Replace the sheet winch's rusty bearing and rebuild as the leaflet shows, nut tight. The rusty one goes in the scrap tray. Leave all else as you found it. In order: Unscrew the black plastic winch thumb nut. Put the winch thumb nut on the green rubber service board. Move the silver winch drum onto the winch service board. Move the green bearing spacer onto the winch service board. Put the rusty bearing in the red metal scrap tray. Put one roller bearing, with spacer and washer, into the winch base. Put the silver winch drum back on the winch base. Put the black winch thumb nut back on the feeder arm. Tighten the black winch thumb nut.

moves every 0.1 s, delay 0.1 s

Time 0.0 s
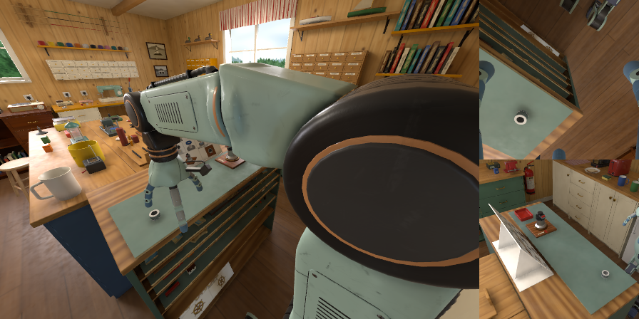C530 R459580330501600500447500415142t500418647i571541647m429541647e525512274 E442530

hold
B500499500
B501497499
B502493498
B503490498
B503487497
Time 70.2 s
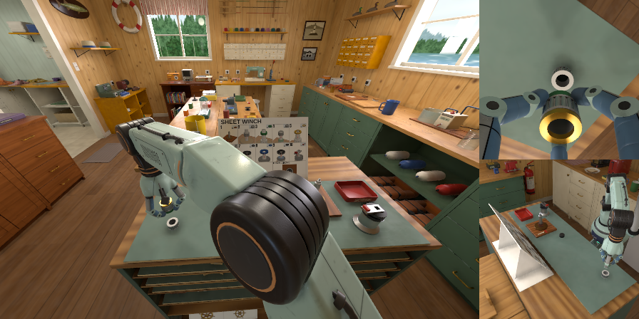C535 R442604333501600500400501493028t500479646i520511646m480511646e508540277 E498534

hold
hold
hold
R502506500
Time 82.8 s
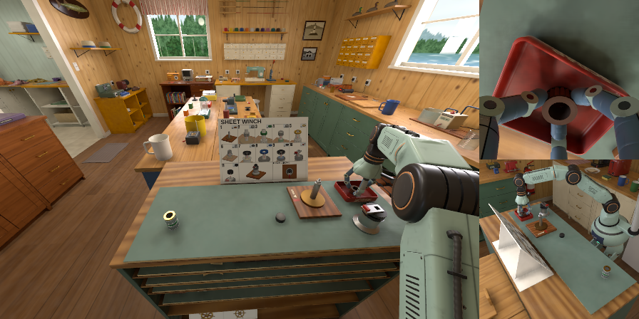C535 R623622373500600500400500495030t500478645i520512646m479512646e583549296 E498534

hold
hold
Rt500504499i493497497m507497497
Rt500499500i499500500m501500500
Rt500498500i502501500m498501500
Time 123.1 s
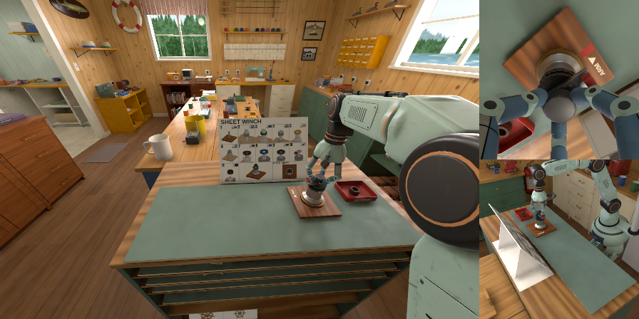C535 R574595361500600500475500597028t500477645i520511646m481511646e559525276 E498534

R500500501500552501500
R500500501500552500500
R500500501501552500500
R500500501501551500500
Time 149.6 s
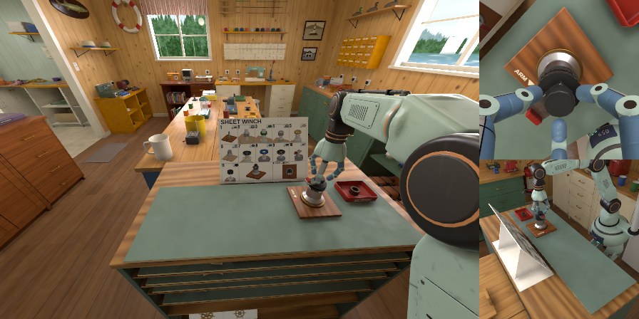C535 R574594362500600500557500418041t500471646i525515647m475514647e559525276 E498534

R500500500500445500500
R500500500500444500500
R500500500500444499500
R500500500500444499500
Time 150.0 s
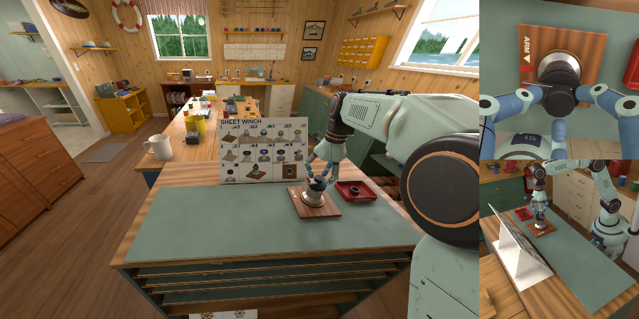C535 R574594362500600500599500486041t500471646i525515647m475514647e559525276 E498534

R500500500500444500500
R500500500500444500500
R500500500500445499500
R500500500500445499500
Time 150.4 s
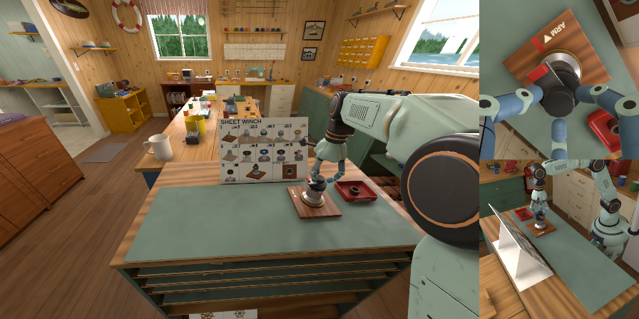C535 R574594362500600500570500572041t500471646i525515647m475514647e559524275 E498534

R500500500499444499500
R500500500499445499500
R500500500500445500500
R500500500500445500500
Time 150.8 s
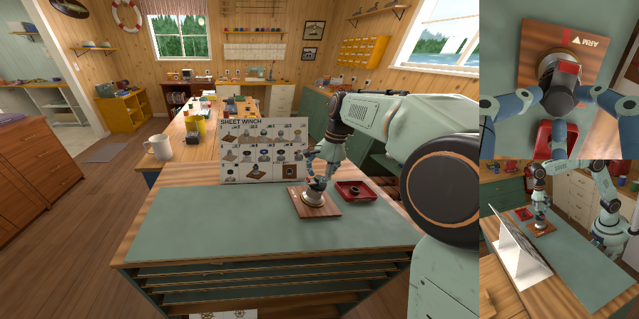C535 R574594362500600500504500600041t500471646i525515647m475514647e559525275 E498534

R500500500500445499500
R500500500500444499500
R500500500500445500500
R500500500499444500500
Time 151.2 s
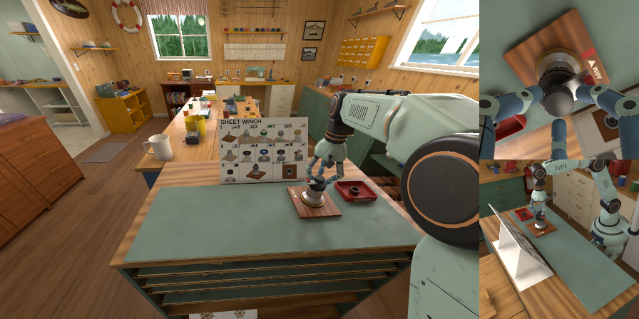C535 R574594362500600500429500570041t500471646i525515647m475514647e559524275 E498534

R500500500500444499500
R500500500500445499500
R500500500500444499500
R500501500500447499500
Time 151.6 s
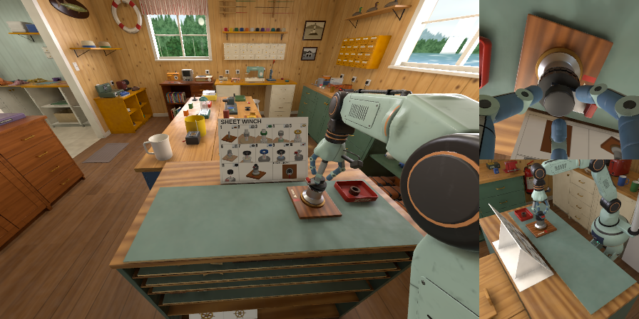C535 R574594361500600500400500495041t500471646i525515647m475514647e559525276 E498534

R500502500500459500500
R500503500500474500500
R500503500500487500500
R500501500
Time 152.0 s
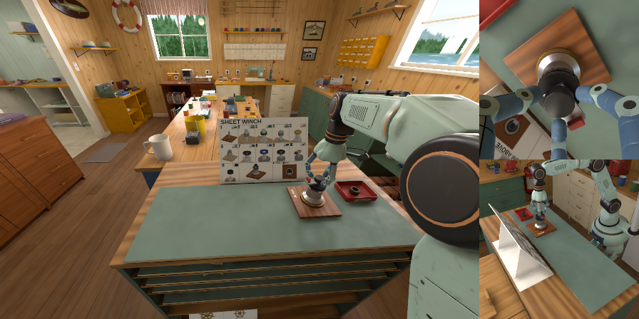C535 R574595362500600500417500445041t500471646i525515647m475514647e559525276 E498534

hold
Rt500506500i495497500m505497500
Rt500510500
Rt500505500i495497500m505497500
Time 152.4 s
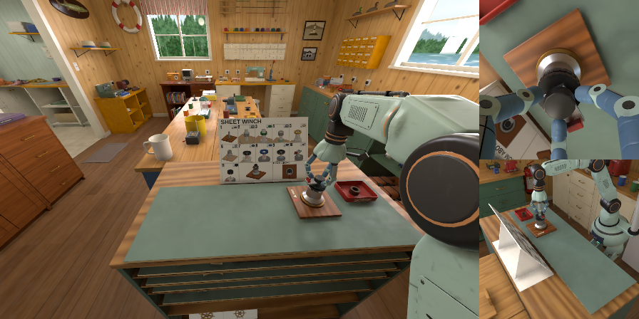C535 R574595362500600500417500444034t500476647i522513647m478513647e559525276 E498534

Rt500499500i499499500m505497500
Rt500505498i492495497m507496497
Rt500512495i486491493m513492493
Rt500515494i483490491m515491491
Rt500511496i487492494m512493494
Rt500511496i487492494
Rm513493494
Ri486492493
R500500500500503500500t500514494i483490491m516491492
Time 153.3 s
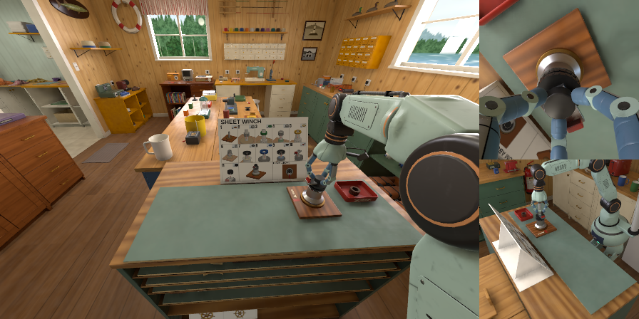C535 R574595362500600500417500444030t500477647i520512647m480511646e559525276 E498534

R500500500500521500500t500519491i477486487m522487487
R500500500500541500500t500520490i476486486m523486486
R500500500500551500500t500520490i475486485m524485485
R500499500500552501500t500522489i472485483m526483484
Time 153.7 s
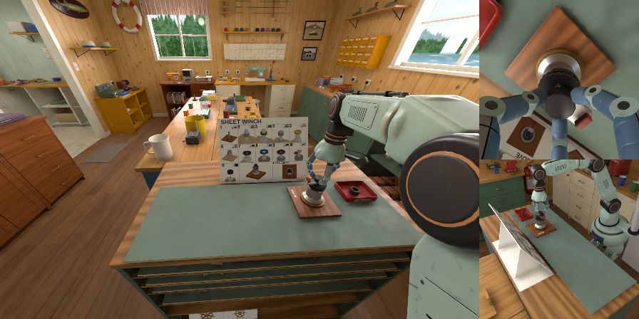C535 R574595362500600500400500501029t500478646i520511646m481512646e559525276 E498534

R500499500500552501500t500523488i471484481m527482482
R500500500500551500500
R499499500500552500500
R499499500501553501500
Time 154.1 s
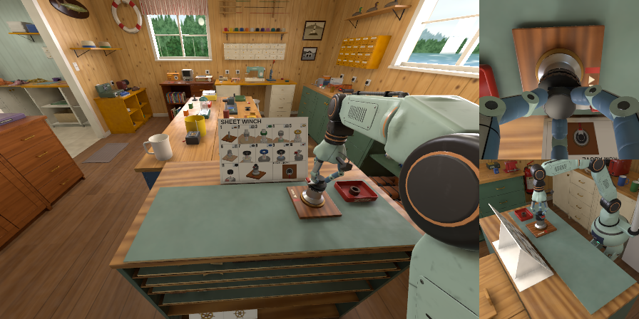C535 R574595361500600500423501563029t500478646i520511646m481512646e559525276 E498534

R500499500501553501500
R500499500500552501500
R500499500500552501500
R500499500500552500500
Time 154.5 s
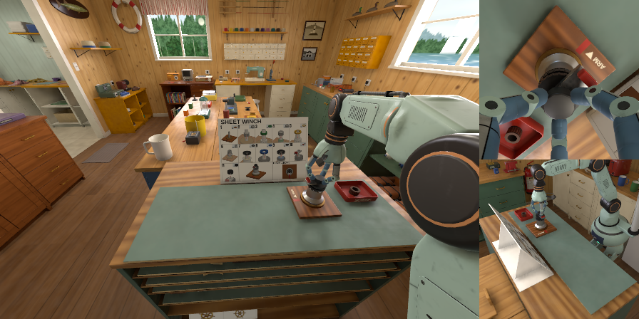C535 R574595361500600500491500600029t500478646i520511646m481511646e559525276 E498534

R500499500500552500500
R500499500500553501500
R500499500501552501500
R500499500500552500500
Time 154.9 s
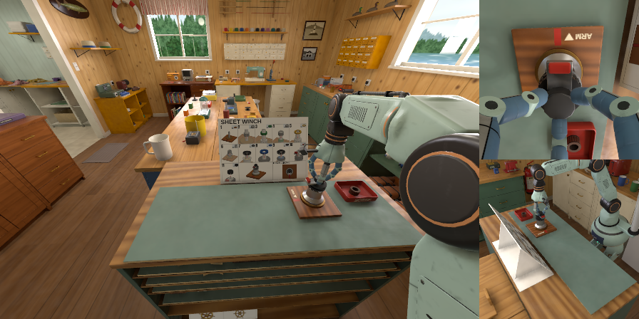C535 R574595361500600500563500577029t500478646i520511646m481511646e559525276 E498534

R500499500500552500500i471485482
R500499500500552500500
R500499500501552501500
R500499500501551501500
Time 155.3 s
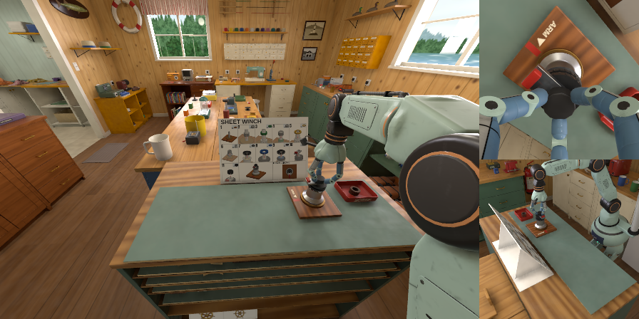C535 R574595361500600500599500511029t500478646i520511646m481512646e559525276 E498534

R500499500500552500500
R500499500500549500500i471486482m526481482
R500499500500530500500
R500499500500512500500i469488482m525479482
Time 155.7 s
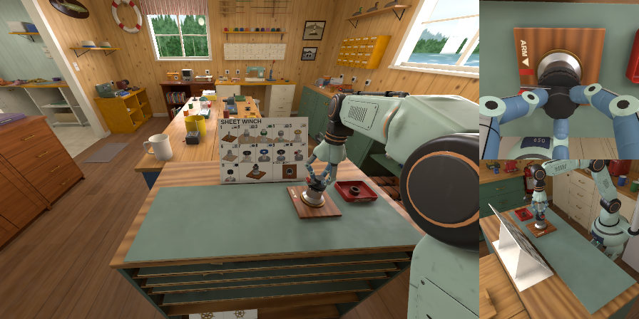C535 R574595361500600500586500449029t500478646i522509646m482514646e559525276 E498534

hold
Ri468490482m523477482
R500499500500504500500
R500499500500524500500
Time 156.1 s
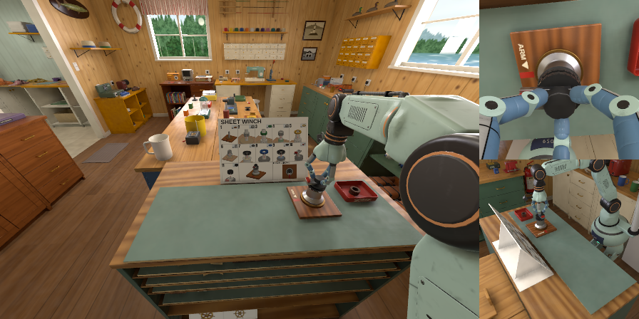C535 R574595361500600500582500442029t500478646i521510646m482514646e559525276 E498534

R500499500500540500500m523476482
R500499500500530500500
R500499500500513500500i467492482m521473482
Ri466495482m521473482
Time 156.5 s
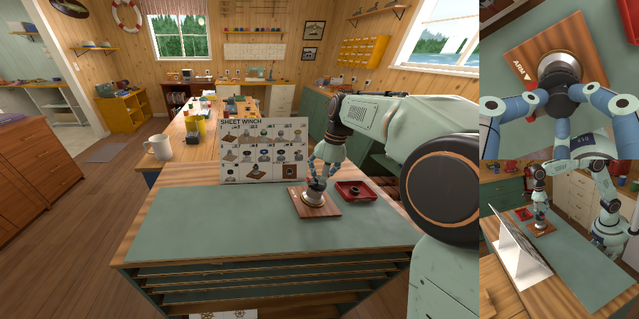C535 R574595362500600500558500418028t500478646i522507646m483515646e559525276 E498534

hold
Rt500517492i473493486m520480486
Rt500506498i491498497m506493497
Rt500499500i501500500m499501500
Rt500497500i502502500m497501500
Rt500495500i504503500m495502500
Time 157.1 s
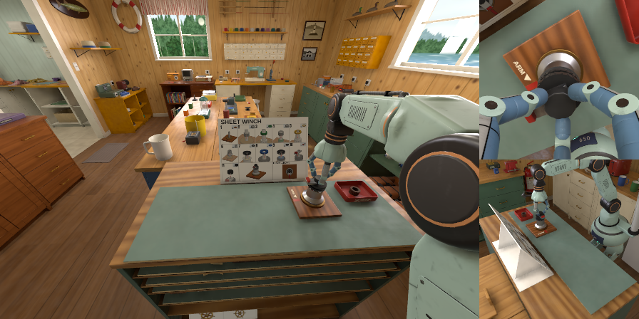C535 R574595362500600500557500418032t500477646i524506647m482516646e559525276 E498534

Rt500493500i505507500m492501500
Rt500494500i503507500m493500500
hold
R500499500i500503500m498499500
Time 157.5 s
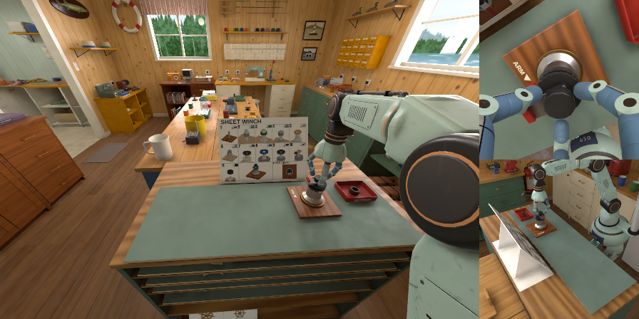C535 R574595362500600500557500418045t500469646i528513646m474517646e559525276 E498534

R500494500
R500486500i499501500
R500478499
R500472497t500493500i506504500m494503500
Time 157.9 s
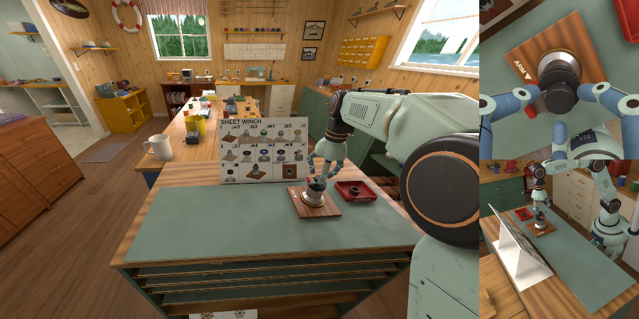C535 R574591361500600500557500418046t500469646i527515646m473516646e559524275 E498534

R500473494500496500500t500483500i515509500m485508500
R500477491500491500500i514508500
R501481487500487500500t500490500
R501484484500485500500
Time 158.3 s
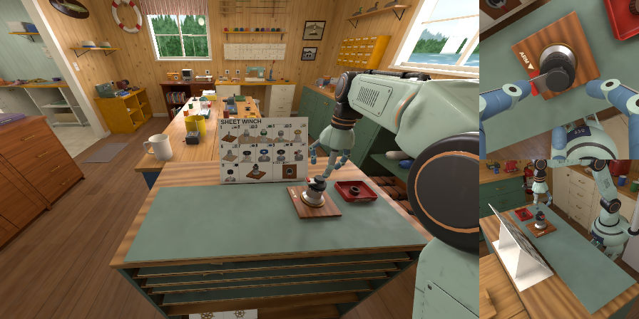C535 R574580358500600500564500423075t500454646i539523647m461523646e559522272 E498534

R501485482500484500500
R501486482499483500500
R500489485499486500500
R500492490500490500500
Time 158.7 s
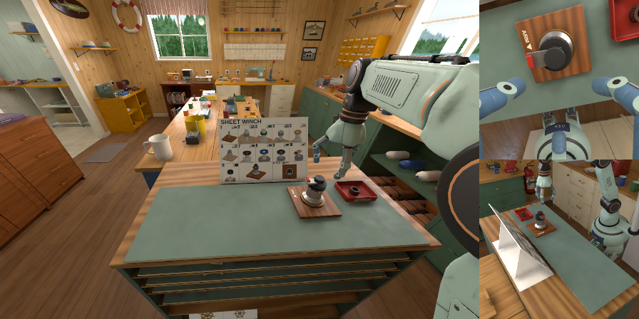C535 R574573350500600500582500443079t500452646i541524646m458524646e558519265 E498534

R500495495500495500500
R500498498
hold
hold
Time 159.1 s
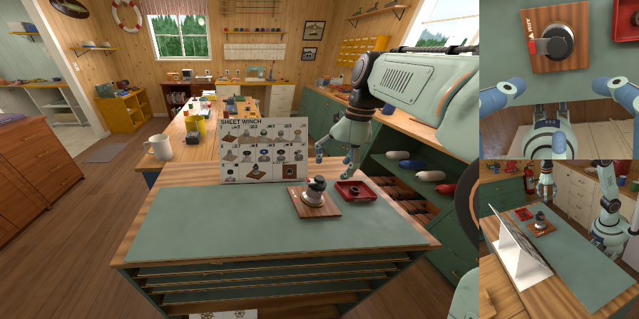C535 R574572349500600500584500446079t500452646i541524646m458524646e557518263 E498534

hold
hold
hold
hold
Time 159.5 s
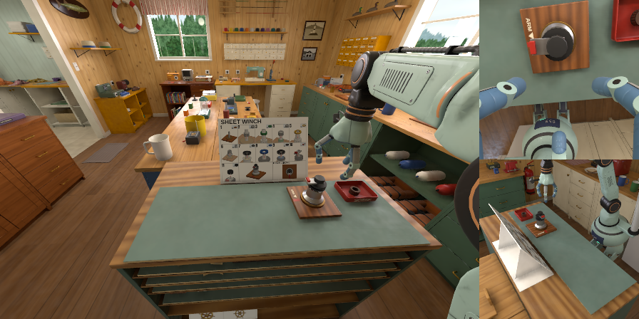C535 R574572349500600500584500446079t500452646i541524646m458524646e557518264 E498534

hold
hold
hold
hold
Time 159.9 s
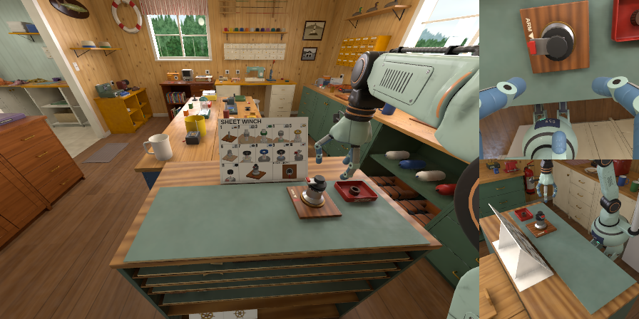C535 R574572349500600500584500446079t500452646i541524646m458524646e557518264 E498534

done
